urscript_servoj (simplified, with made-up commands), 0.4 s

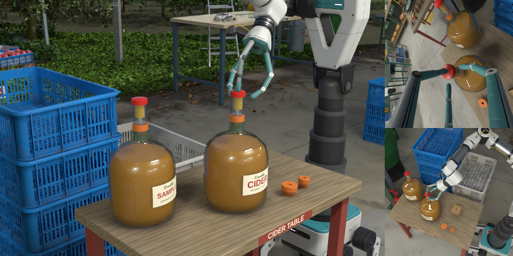R joints 111 17 -104 97 -115 62 74, 639 112 341, 65 21 -73, -70 -22 -68, 45, tips 0 -11 201, 33 19 200, -33 19 200. Torso joints 351. Camera 1657 1058 691, -63 -71 -32, -75 66 0
servoj([1.9304, 0.2901, -1.8188, 1.6948, -2.0063, 1.0758, 1.2897])
rq_move(189)
set_thumb([0.000, -0.011, 0.201])
set_index([0.033, 0.019, 0.200])
set_middle([-0.033, 0.019, 0.200])
set_torso([0.351])

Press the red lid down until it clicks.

servoj([1.9379, 0.2888, -1.8065, 1.6690, -1.9504, 1.0883, 1.2388])
rq_move(186)
set_thumb([0.000, 0.016, 0.192])
set_torso([0.350])
